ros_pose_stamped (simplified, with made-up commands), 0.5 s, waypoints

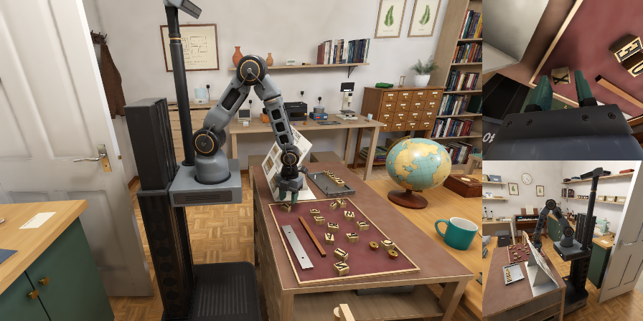R 371 -92 63, 1 0 -100, 75 -66 1, 40. Base. Camera 153 -907 574, 3 93 -38, 100 -5 -3
pose: {position: {x: 0.3711, y: -0.0923, z: 0.0630}, orientation: {x: 0.911, y: 0.413, z: 0.004, w: 0.002}}
gripper: {position: 0.0401}
base: {forward: 0.0000, left: 0.0000, turn_left: 0.000}

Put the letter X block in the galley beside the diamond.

pose: {position: {x: 0.3665, y: -0.0898, z: 0.0349}, orientation: {x: 0.913, y: 0.408, z: 0.002, w: 0.001}}
